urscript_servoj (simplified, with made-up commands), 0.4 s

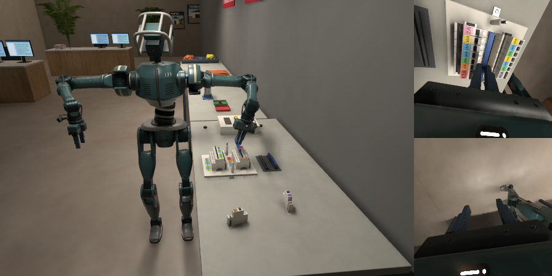R joints 109 91 -120 120 -96 81 -61, 330 -413 146, -1 -1 -100, -100 0 1, 58. L joints 56 86 -67 99 -77 76 9, 381 433 143, 1 -28 -96, 0 -96 28, 9. Torso joints 486. Base. Camera 1630 165 752, -90 7 -42, 8 100 0
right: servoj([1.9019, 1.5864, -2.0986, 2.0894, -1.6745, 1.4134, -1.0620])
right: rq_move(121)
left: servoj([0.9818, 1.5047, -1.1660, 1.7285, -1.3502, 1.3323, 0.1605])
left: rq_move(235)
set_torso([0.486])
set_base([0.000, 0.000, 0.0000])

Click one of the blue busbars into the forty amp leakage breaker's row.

right: servoj([1.8999, 1.5872, -2.1007, 2.0895, -1.6768, 1.4093, -1.0622])
left: servoj([0.9813, 1.4474, -1.2814, 1.7855, -1.2875, 1.1728, 0.2053])
left: rq_move(255)
set_torso([0.487])
set_base([0.000, 0.000, 0.0004])
